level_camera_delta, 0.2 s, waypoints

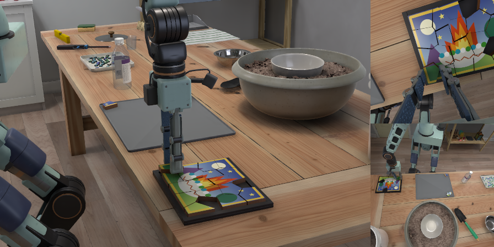R -40 466 989, 0 100 -1, 32 -1 -95, 35. Base. Camera 510, -1 37 93, 100 3 0

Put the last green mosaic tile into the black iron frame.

R500504500500500500492
